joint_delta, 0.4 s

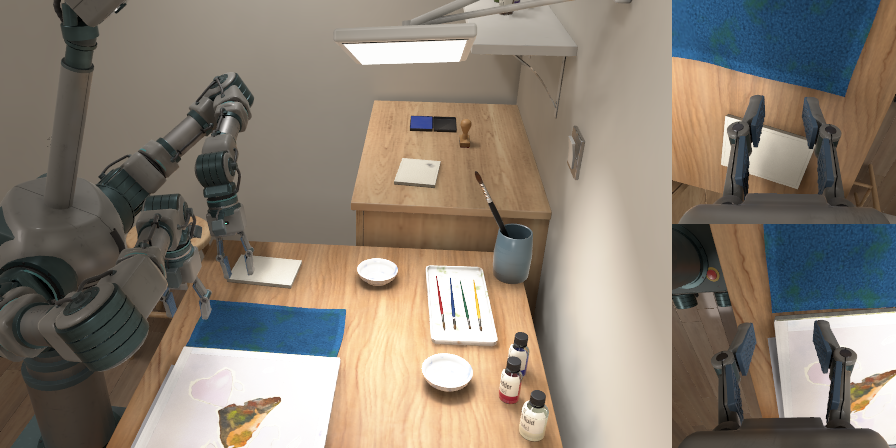R joints 136 33 -87 134 114 -82 11, 341 -56 93, 4 8 -100, 100 0 4, 57. L joints 151 46 -108 138 107 -67 6, 393 108 85, 20 -20 -96, -97 -15 -17, 38. Torso joints 118. Base. Camera 780 -1048 867, -13 86 -49, 99 15 -1

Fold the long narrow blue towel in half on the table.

R484498482517465514514481 L487401529494602464478500 B500500500
